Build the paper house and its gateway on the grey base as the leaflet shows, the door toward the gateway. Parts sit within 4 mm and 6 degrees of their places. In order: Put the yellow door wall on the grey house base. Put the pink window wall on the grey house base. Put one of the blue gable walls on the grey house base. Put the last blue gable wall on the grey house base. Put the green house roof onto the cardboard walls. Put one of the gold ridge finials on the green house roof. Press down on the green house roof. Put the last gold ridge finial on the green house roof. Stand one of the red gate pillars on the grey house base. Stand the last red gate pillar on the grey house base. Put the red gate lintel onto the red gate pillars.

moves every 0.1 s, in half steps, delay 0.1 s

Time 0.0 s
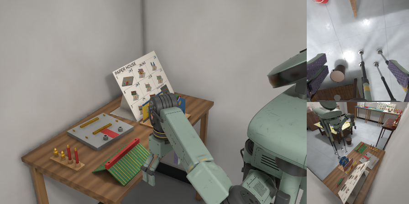C528 R505674454500600500570500572120e543639376

hold
B502499501
B509495503
B518489505
B528484508
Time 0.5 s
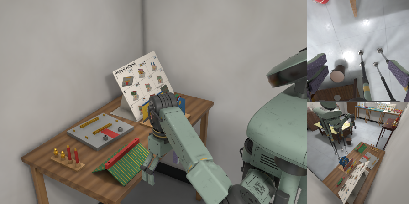C528 R505674455500600500570500572120e543639377

B536479510
B544475513
B549472515
B555469516
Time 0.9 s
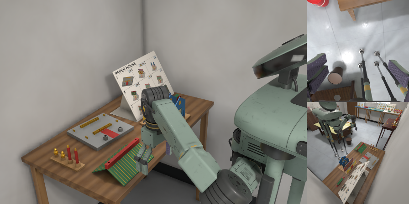C528 R498674469500600500567500574120e540639390

B559467517
B562466518
B563465519
B562465519
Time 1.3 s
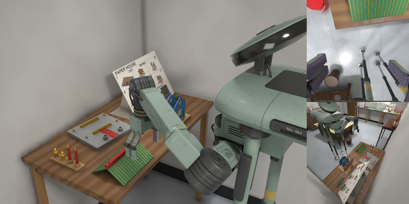C528 R487674490500600500563500577120e533639412

B560466518
B556468517
B552471515
B546474514
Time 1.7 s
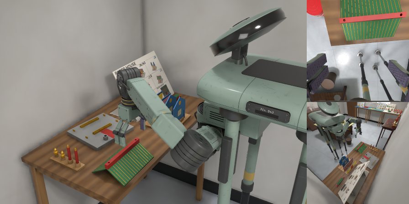C528 R477674507500600500560500580120e525639435

B538478511
B530482509
B522487506
B513493504
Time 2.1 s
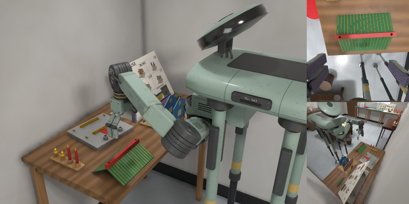C528 R468674521500600500557500582120e518639450

hold
hold
hold
hold
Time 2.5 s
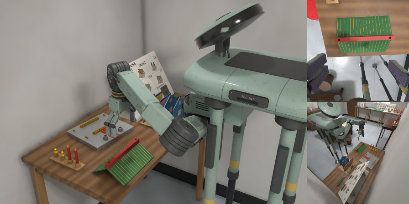C528 R466674523500600500556500583120e517639453

hold
R499502523500492500460
R497502547500482500460e462488519
R496502575500472500460e437490530
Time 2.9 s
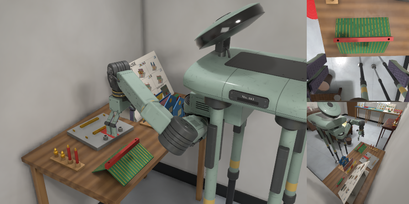C528 R466674526500600500553500585119e516639454

R500504589500466500460e419496540
R506504597500464500460e415498547
R509504598500462500460e419494553
R512504597502462501460e422496558
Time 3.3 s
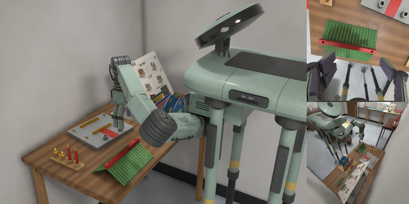C528 R466675542500600499535500594092e501637462

R515504594502462501460e425500561
R521506595502462501460e431494568
R522506592502462501463e441490571
R527504591502462501500e446486575
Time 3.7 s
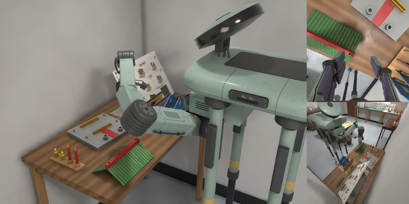C528 R470676564500600499505501600051e486635475

R527504591502462501500e448490580
R530504592502462501500e449494584
R530504592503462499500e449502590
R533502591503464499500e452508594
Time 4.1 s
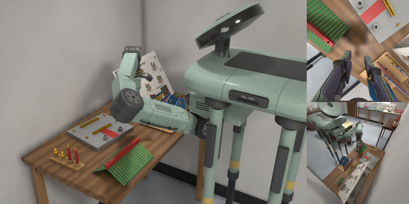C528 R476677583500600499477500597028e475633492

R534504589502464501500e458510596
R535506590500462500500e462512601
R534504589500462500500e473502599
R533504591502462501500e479508601
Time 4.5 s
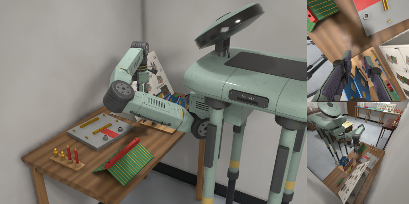C528 R483678602500600499452501588028e466634513

R534504589502462501500e492498594
R533506591502462501500e495504597
R529504590502462501500e499508597
R529504590502462501500e507502593
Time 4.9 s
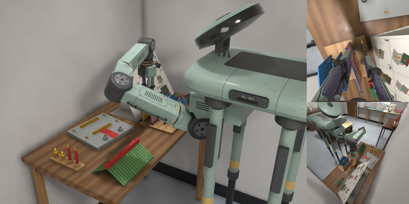C528 R489679618500600499433501574028e463634534

R525504584502466501500e511504586
R520502566502474501500e506516570
R514502547502480501500e504516550
R504502525502488501500
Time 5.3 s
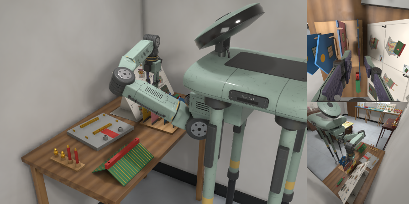C528 R495679635500600499418500557028e465636552

hold
hold
hold
hold
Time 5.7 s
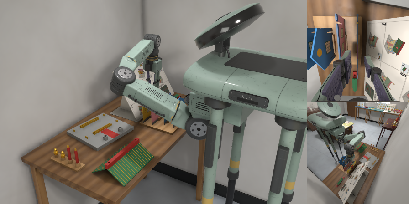C528 R496680638500600500415500552028e465637555

R500518500
R500540500
R501558498
R501566496500500500488
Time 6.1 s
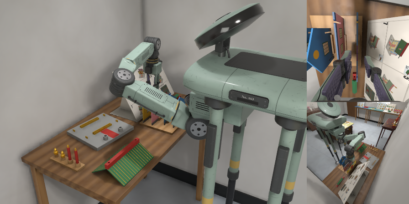C528 R496685638500600500415500552028e465638555

R501562498
R500554500
R500544500
R500534500
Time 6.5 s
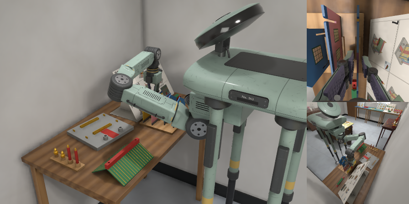C528 R496697638500600500415500552016e462644555

R500520500
hold
hold
R500500500500500500484
hold
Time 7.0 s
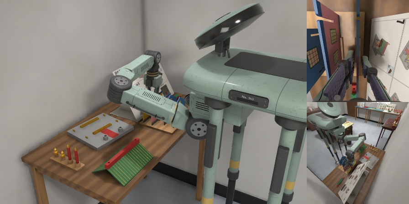C528 R496701638500600500415500552016e461646555

hold
hold
hold
hold
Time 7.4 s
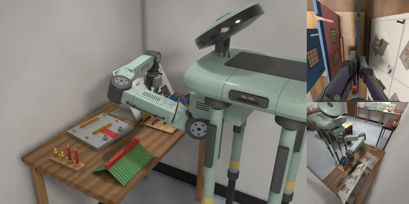C528 R496701638500600500415500552003e461646555

hold
hold
hold
hold
R500482500
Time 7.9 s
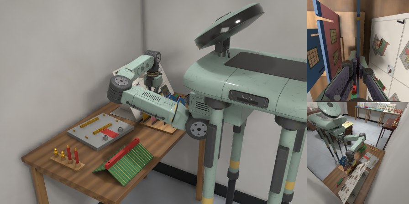C528 R496701638500600500415500552003e461646555

R501464498
R495454496
R485454489500502500500
R461462470
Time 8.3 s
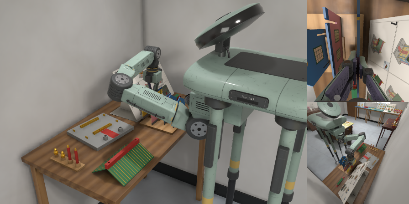C528 R495694637500600500415500552003e462643554

R437472449500504500500
R423486432498506499500
R423494426498506499500
R424500424498506499500
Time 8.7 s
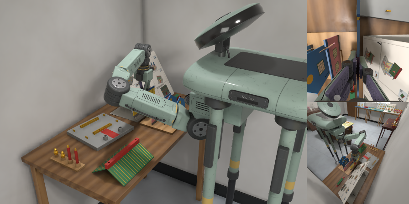C528 R484689628500600500416500555003e460643542

R427500423500506500500
R424500424499506502500
R421498427499506502500
R417498434498506499500
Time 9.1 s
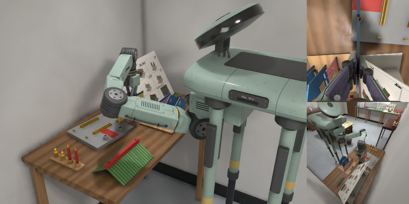C528 R466689611500600501419499559003e459646524

R413500439498506499500e513492443
R406500452e514484458
R403500463499504502500e506498477
R402510478499506502500e497512497
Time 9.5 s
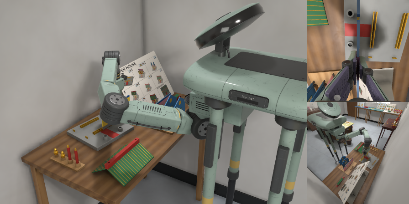C528 R448688599500600500421500561003e461646512

R408518491499506502500
R435528497
R466532501
R489524503
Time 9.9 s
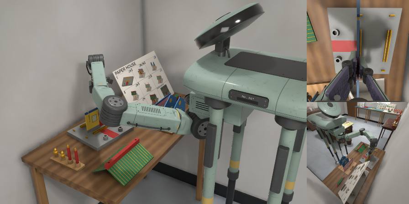C528 R432693597500600500423501564003e460649513

hold
hold
hold
R501500503
R503502503
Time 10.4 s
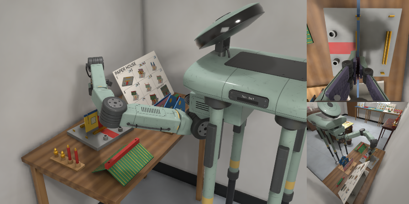C528 R431695597500600500423500564003e459651513

R503506503
R501510503
R500510500
R500510500
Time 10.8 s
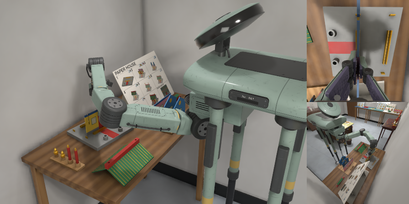C528 R431695598500600500423500564003e459651513

R500510500
R500510500
R500510500
R500510500
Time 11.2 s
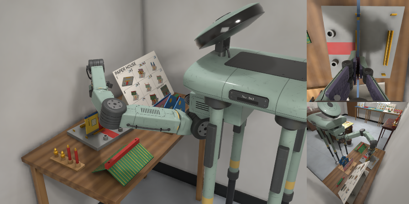C528 R431698598500600500423500564003e459652513

R500508500
hold
hold
R500502500500500500510
